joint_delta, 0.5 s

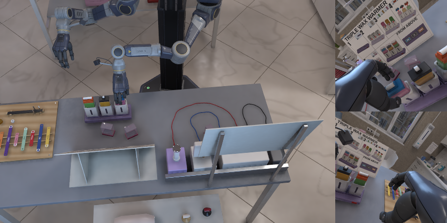R joints 95 62 -50 104 79 -78 -3, 433 -455 273, 31 13 -94, 95 -4 30, 63, tips 15 8 125, 24 86 125, 7 85 125, -10 40 66, -22 39 60. L joints -27 81 -70 48 32 -92 81, 543 -193 167, 1 -2 -100, -98 -20 -1, 48, tips 15 -15 125, 23 -78 125, 6 -78 126, -10 -40 66, -21 -39 60. Torso joints 557. Base. Camera 1499 183 1520, -55 -8 -83, -12 99 -1

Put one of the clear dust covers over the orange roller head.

R475510490502479503529501t500500500i500500500m500500500r500500499l500500500 L528531523550507452479500t500501500i500500501m500500500r500500500l500500500 B500500500
